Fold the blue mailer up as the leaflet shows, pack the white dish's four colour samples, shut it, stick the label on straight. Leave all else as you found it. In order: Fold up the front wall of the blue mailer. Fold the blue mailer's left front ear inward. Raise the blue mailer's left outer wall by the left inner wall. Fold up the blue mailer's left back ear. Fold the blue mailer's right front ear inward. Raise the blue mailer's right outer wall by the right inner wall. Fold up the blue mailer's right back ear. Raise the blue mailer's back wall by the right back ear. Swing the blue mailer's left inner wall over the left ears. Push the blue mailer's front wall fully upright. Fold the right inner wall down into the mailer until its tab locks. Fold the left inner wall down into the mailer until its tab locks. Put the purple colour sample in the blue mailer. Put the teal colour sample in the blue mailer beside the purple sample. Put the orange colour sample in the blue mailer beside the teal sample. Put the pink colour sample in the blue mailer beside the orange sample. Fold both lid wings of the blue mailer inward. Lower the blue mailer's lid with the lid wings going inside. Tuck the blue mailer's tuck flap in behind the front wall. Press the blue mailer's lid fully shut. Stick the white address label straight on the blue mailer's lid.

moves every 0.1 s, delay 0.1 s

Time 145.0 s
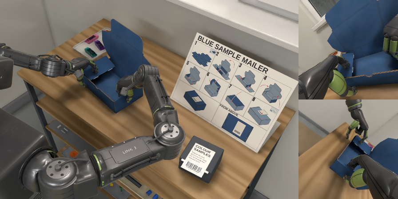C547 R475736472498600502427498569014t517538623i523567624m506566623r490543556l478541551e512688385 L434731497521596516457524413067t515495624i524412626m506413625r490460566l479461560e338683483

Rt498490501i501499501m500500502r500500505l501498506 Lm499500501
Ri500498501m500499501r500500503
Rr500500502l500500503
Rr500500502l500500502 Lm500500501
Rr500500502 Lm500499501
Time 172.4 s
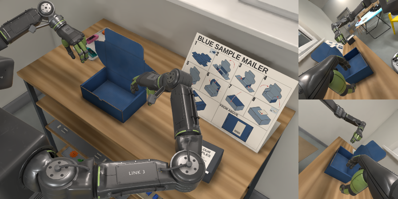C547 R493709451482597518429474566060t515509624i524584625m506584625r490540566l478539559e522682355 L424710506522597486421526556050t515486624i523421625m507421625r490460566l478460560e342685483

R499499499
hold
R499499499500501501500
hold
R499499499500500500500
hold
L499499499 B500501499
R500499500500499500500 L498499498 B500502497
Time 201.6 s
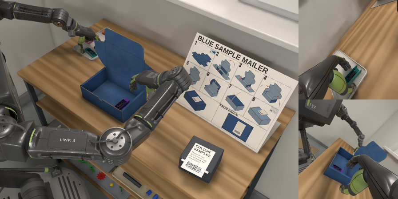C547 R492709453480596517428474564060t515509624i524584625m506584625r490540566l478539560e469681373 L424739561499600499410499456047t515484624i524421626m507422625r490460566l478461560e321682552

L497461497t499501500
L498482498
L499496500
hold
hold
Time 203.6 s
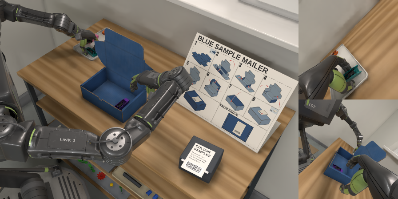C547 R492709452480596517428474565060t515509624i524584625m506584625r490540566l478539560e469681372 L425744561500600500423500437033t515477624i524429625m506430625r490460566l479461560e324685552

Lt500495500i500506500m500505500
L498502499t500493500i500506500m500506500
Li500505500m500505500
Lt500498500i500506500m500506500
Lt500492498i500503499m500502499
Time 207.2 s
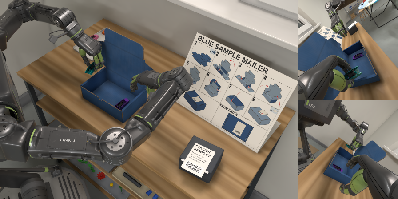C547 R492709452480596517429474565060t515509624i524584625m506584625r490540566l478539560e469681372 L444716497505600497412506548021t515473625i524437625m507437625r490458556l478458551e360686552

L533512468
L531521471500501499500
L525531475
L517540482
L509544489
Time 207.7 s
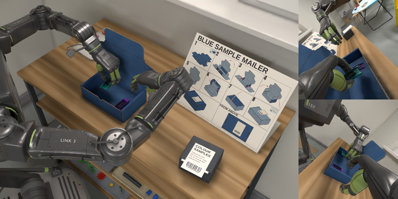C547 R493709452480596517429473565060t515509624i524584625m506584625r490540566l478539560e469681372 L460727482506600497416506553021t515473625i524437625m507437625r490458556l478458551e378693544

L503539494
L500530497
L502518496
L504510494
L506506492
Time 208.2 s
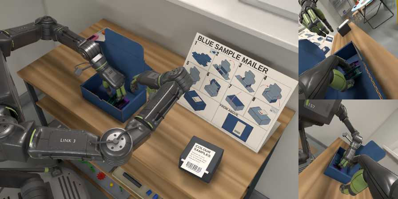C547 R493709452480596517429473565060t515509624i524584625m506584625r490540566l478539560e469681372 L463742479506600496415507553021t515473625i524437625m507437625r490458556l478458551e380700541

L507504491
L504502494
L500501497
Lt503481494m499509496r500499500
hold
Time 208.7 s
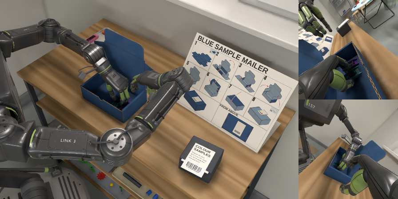C547 R493709452480596517429473565060t515509624i524584625m506584625r490540566l478539560e469681372 L466744477506600496415507553021t515473625i524437625m507437625r490458556l478458551e382701539

hold
hold
L498501499
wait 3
L497501500t501490498i499505499m500504499
L495501501t500499500i500501500m500501500
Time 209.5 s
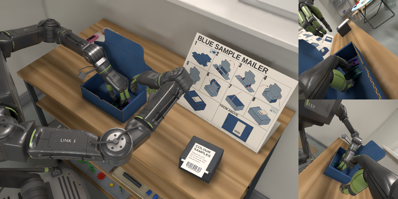C547 R493709452480596517429473565060t515509624i524584625m506584625r490540566l478539560e469681372 L466744477506600496415507553021t516473624i524437625m506437625r490457556l478458551e382701539

L495496501t500502500i500498500m500498500
L495490500t500504500i500496500m500496500
L495479501t500508500i500490500m500489500r500501502l500501501
L493469502i500491500m500490500r500500504l501502505
L488460506t499504500m500494500r500501503l500501504e505479503
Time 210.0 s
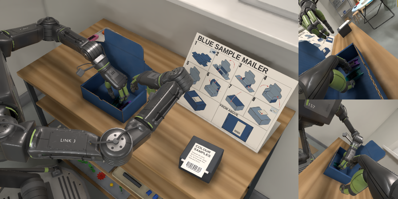C547 R493709452480596517429473565060t515509624i524584625m506584625r490540566l478539560e469681372 L465739478506600496415507553031t516478625i524431626m506432626r490457556l478459551e381699541

R479498503 L481458511500499501500t499500500r500502506l501502504
L473465518500494501500l500501504
L467473522500488501500r500500503l500500504
L464482524500484501500r500500502
L463489525500482501500r500500502
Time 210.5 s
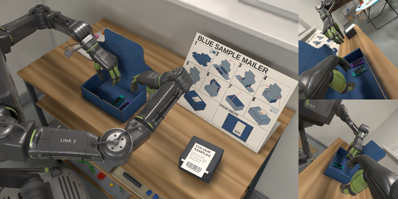C547 R492709452480596517429473565060t515509624i524584625m506584625r490540566l478539560e469681372 L455720486506600497411507545040t515481625i524425626m506426625r490459564l478461558e372688548

L462495526499481501500l501500501
L462499526499481501500
L463501528500481502500
L465502530500481502500
L469503533500481501500
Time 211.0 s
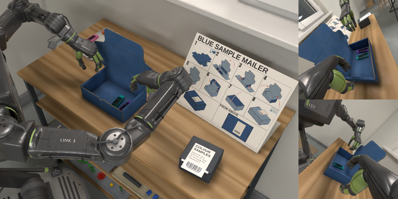C547 R492709452480596517429473565060t515509624i524584625m506584625r490540566l478539560e469681372 L434717502505600499400505509040t515481625i524425626m506426625r490459566l479461560e344684554

L474504536500481501500
L481504539500482501500
L486505541499482501500
L491505544499481501500
L495505545500481501500
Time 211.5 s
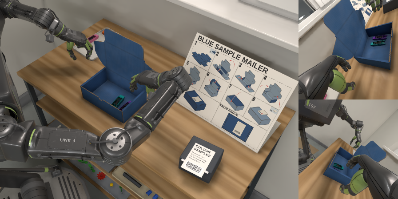C547 R492709452480596517428474565060t515509624i524584625m506584625r490540566l478539560e469681372 L423719521504600499403504477040t515481625i524425626m506426625r490459566l479461560e327681553

L499505545501481501500
L502505544500481501500e522505505
L505505544500482500500
L507503544501482500500
L509504543501481501500
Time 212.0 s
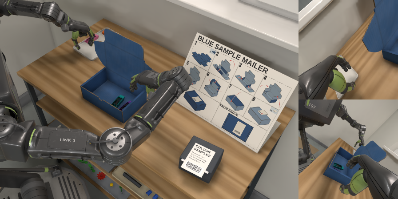C547 R492709453480596517428474565060t515509624i524584625m506584625r490540566l478539560e469681372 L424721545502600500416502445040t515481625i524425626m506426625r490459566l479461560e323680552

L511504543500481501500
L512505543500481500500
L513504542501481500500
L514504541501481501500
L515504541501483501500
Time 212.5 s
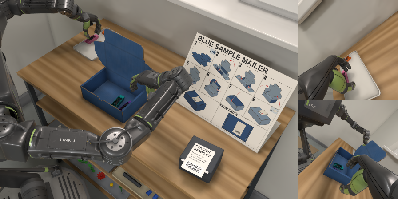C547 R492709453480596517428474565060t515509624i524584625m506584625r490540566l478539560e469681372 L430724569501600500440500420040t515481625i524425626m506426625r490459566l479461560e333683554

L517504542501488500500
L518504543501493499500
L519503543500496499500
L520503537501499500500e560503492
L513501520
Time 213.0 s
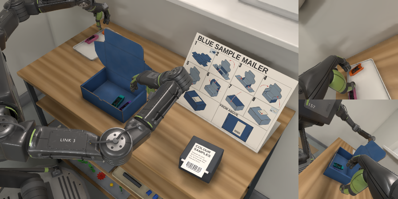C547 R492709452480596517429474565060t515509624i524584625m506584625r490540566l478539560e469681372 L440726593500600499458499409040t515481625i524425626m506426625r490459566l479461560e349686554

L504499505501501499500
hold
L500499493501502499500
hold
hold
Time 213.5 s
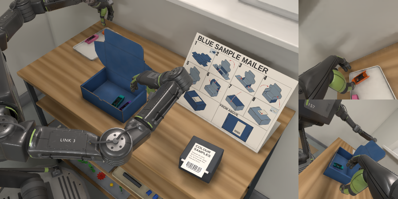C547 R492709452480596517429473565060t515509624i524584625m506584625r490540566l478539560e469681372 L443727600499600500459500409040t515481625i524425626m506426625r490459566l479461560e354685553

hold
hold
L503498492
L504498491
L504498491
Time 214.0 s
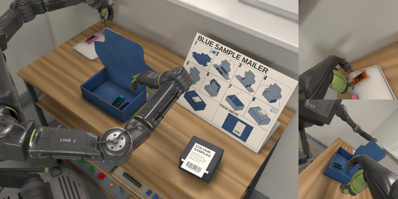C547 R492709452480596517429474565060t515509624i524584625m506584625r490540566l478539560e469681372 L444727600499600500458500409040t515481625i524425626m506426625r490459566l479461560e354685553

hold
hold
L501500492t500497500i500502500m500502500
L497511493t500495499
L493522495500501499500t501490498i500505499m500504499r500500499l500500498
L493528495t500499500i500502500m500502500r500500501l500501500
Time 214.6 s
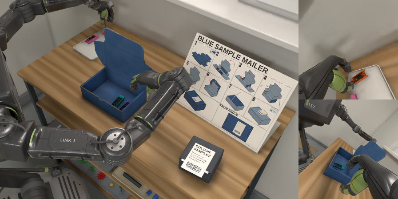C547 R492709452480596517429473565060t515509624i524584625m506584625r490540566l478539560e469681372 L443730600499600500458500409035t515477624i524427625m506427625r490459566l479461560e353686553

L497528494500501499500
L499523494l500500501
L501515494500501499500t500502500
L501511494
L501509494
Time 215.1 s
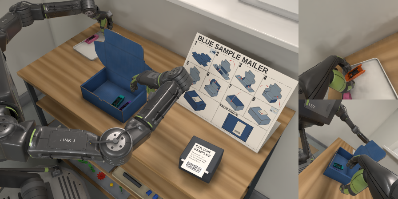C547 R492709452480596517429473565060t515509624i524584625m506584625r490540566l478539560e469681372 L441742600500600500459500409034t515477625i524429626m506429625r490459566l479461560e351690553

L501505494
hold
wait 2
Lt500495500i500505500m500505500
hold
Lt500495500i500506500m500505500
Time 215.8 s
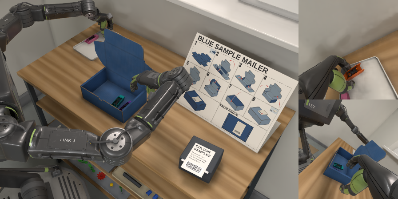C547 R492709452480596517429474565060t515509624i524584625m506584625r490540566l478539560e469681372 L441745600500600500459500409032t515477624i524430626m506430625r490459566l479461560e351691553

Lt500496500i500506500m500505500
Lt500498500i500506500m500505500
Lt500499500i500502500m500501500
Lt501492498i499503498m500503498r500500499l500500499
Lt501484496i499506498m500505497r500500497l500500497
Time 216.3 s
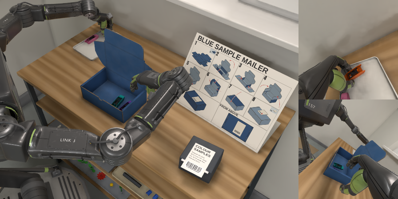C547 R492709452480596517429474565060t515509624i524584625m506584625r490540566l478539560e469681372 L441744600500600500459500409023t515474625i524436626m506436626r490459566l479461560e351691553

Lt502481494i499508497m500508496l501500497
Lr500500497
Li498510497r500500497l501499497
hold
Lr500500497l500500498
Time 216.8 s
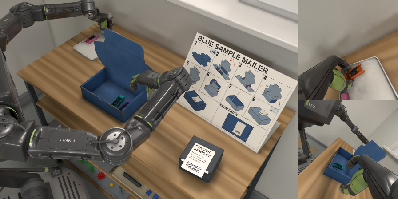C547 R492709452480596517429473565060t515509624i524584625m506584625r490540566l478539560e469681372 L441745600500600500459500409021t515472624i524436625m507436625r490459562l479461556e351691553

Lm499508497r499500497l500500498
hold
Lr500499497l500499498
hold
hold
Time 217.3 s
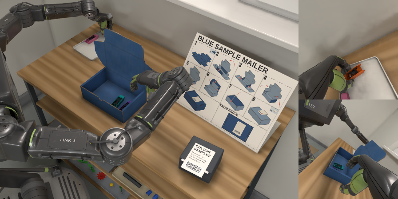C547 R492709452480596517429474565060t515509624i524584625m506584625r490540566l478539560e469681372 L441745600500600500459500409021t515472624i523436625m506436625r490459558l479460553e351691553

Lr500499499l500499499
hold
L500499494
Lr499499499
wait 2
L498480490
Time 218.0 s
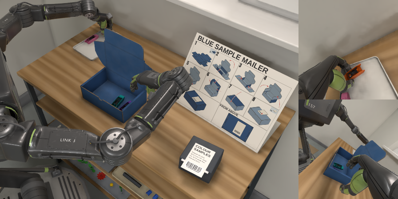C547 R492709452480596517429474565060t515509624i524584625m506584625r490540566l478539560e469681372 L441745600500600500459500409021t515472624i523436625m506436625r490457556l478458551e351691553

L494462485500503500500
L490459480500509500500e508489500
L489468472500516499500e503491501
L487475468500519499500
L485482466499519500500
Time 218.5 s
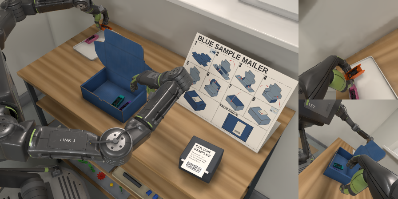C547 R492709452480596517429473565060t515509624i524584625m506584625r490540566l478539560e469681372 L437728591501600500445501416021t515472624i523436625m506436625r490457556l478458551e343685554

L483487466499518500500
L483490465500518500500
L482492464500518500500
L481493463499518500500
L482495463499518500500
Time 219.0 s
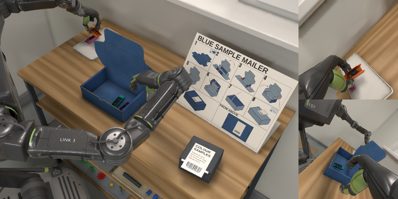C547 R492709452480596517429474565060t515509624i524584625m506584625r490540566l478539560e469681372 L427722571500600500418500442021t515472624i523436625m506436625r490457556l478458551e325681553

L483497463499519500500
L483498462499519500500
L484497462499518500500
L487497462500518499500
L489497461500518499500
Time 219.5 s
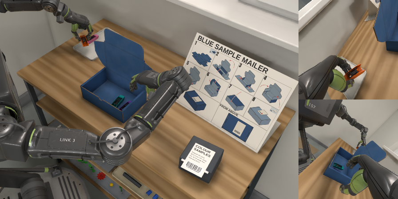C547 R492709453480596517428474565060t515509624i524584625m506584625r490540566l478539560e469681372 L420720551500600500404500473021t515472624i523436625m506436625r490457556l478458551e315677550

L492497460500518500500
L495497460499519500500
L499497459499519500500t501483495
L503496459500518500500
L508496460500518500500
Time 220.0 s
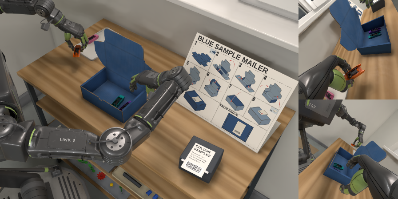C547 R492709453480596517428474564060t515509624i524584625m506584625r490540566l478539560e469681372 L418719529500600500400500507021t515472624i523436625m506436625r490457556l478458551e316678550

L512496462500518500500e551514514
L516496463500518500500
L519496465500518500500
L523496467499519500500
L526496469500518499500
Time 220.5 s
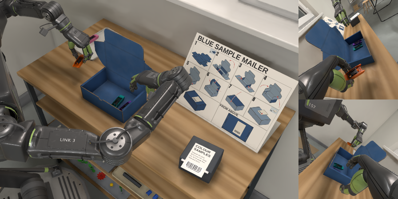C547 R492709453480596517428474565060t515509624i524584625m506584625r490540566l478539560e469681372 L428717511499600500409499541021t515472624i523436625m506436625r490457556l478458551e337682554

L531497469500513499500
L535499468500508500500
L537503467
L536508467e563508484
L534516468
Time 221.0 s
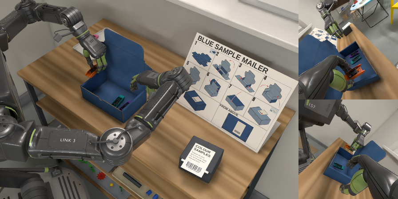C547 R492709452480596517429474565060t515509624i524584625m506584625r490540566l478539560e469681372 L447718494499600500415499553021t515472624i523436625m506436625r490457556l478458551e365686551

L531524471
L523535478500500499500
L515543485
L507541492
L502536496
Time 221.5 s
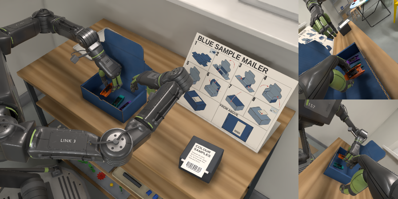C547 R492709452480596517429473565060t515509624i524584625m506584625r490540566l478539560e469681372 L458733484499600499415499553021t515472624i523436625m506436625r490457556l478458551e377693545

L499527498
L498519498
L498510499
Li500507498m500505499
hold
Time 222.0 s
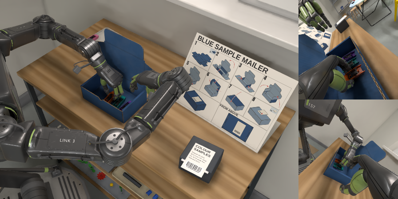C547 R492709452480596517429473565060t515509624i524584625m506584625r490540566l478539560e469681372 L459743484500600499415501553021t514473624i523437625m506437624r490457556l478458551e376699543

hold
hold
L497502500t501485497i499506499m500504499
L496502500t500495499i500502500m500502500
L495498501t500501500i500499500m500499500
L494491502t500504499i500497499m500497499
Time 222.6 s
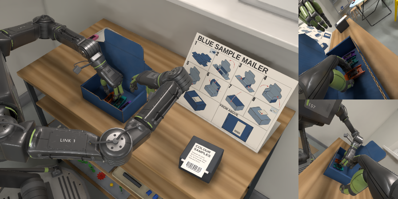C547 R492709452480596517429473565060t515509624i524584625m506584625r490540566l478539560e469681372 L459743484500600499415501553022t514473624i525436626m506436625r490457556l478458551e376699543

L494478502t500505499i500495499m500495499
L493467502t501508500i500490500m500491500r500500503l500500503e511484499
L489460506t501505501r500501504l500501503
L483457511501499500500r500502507l501502506
L475462519500497500500i499499500r500501504l500501503
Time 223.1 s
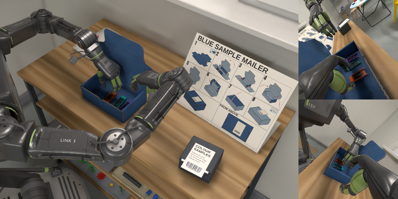C547 R492709452480596517429473565060t515509624i524584625m506584625r490540566l478539560e469681372 L455728487500600500415500552040t515482624i525426625m506427625r490458559l478459554e373690547

L467471525500494501500t500499500r500499503l500500503
L462482529500493501500r500500502l500500502
L461490531500493500500r500500502
L460496532499493500500
L461500533499493500500r500501501l501500501
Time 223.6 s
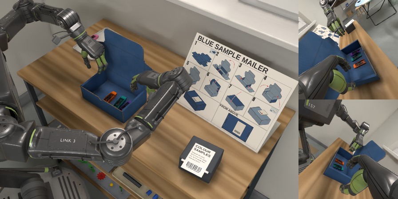C547 R492709452480596517429473565060t515509624i524584625m506584625r490540566l478539560e469681372 L439717500500600500410500544040t515481625i524426625m506426625r490459564l478460558e354685553

L463504536500493500500
L467506540500493500500r500501501
L473507543500493501500l500501501
L478508547500492500500
L484510548500493500500
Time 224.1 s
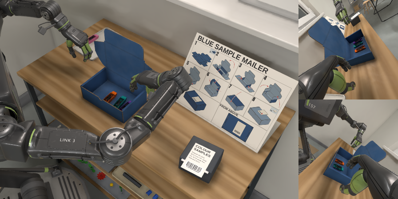C547 R492709452480596517428473565060t515509624i524584625m506584625r490540566l478539560e469681372 L422719520500600500405500532040t515481625i524426625m506426625r490460566l479461559e324680552

L489511549500493500500
L495511549500493500500
L498511550500493500500
L502511549500493500500
L504512548501493500500
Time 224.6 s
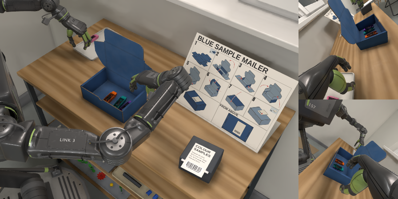C547 R492709453480596517428474564060t515509624i524584625m506584625r490540566l478539560e469681372 L418724550500600499402500518040t515481625i524426625m506426625r490460566l478461560e315678550

L507511548501494500500e542516513
L509511547501495499500
L512510547
L511511543
L506507525501500500500
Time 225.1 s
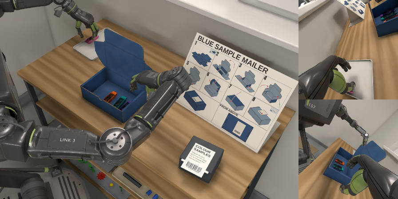C547 R492709453480596517428474565060t515509624i524584625m506584625r490540566l478539560e469681372 L423730574500600499401500510040t515481625i524426625m506426625r490460566l478461560e323681552

L501502507
hold
L498499498
L498502499
L499509501
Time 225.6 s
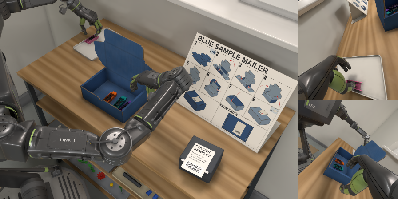C547 R492709452480596517429474565060t515509624i524584625m506584625r490540566l478539560e469681372 L425731581500600500401500510040t515481625i524426625m506426625r490460566l478461560e327683553

L500516502
L500520501
L499520499
L499516499
L498511499
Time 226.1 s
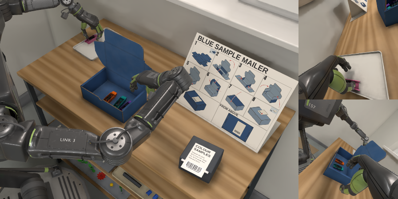C547 R492709453480596517429474565060t515509624i524584625m506584625r490540566l478539560e469681372 L425739582500600499401500510040t515481625i524426625m506426625r490460566l478461560e328685553

L498509499
L498508499
hold
hold
hold
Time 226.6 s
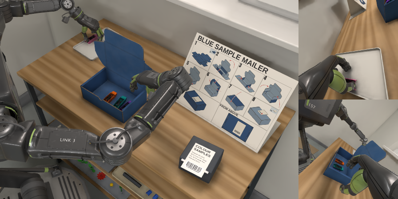C547 R492709453480596517429474565060t515509624i524584625m506584625r490540566l478539560e469681372 L425744582500600499401500510040t515481625i524426625m506426625r490460566l478461560e329686553

hold
hold
L498500499
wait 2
L503500496
L508500493
L512500491
L512500491
L512500493
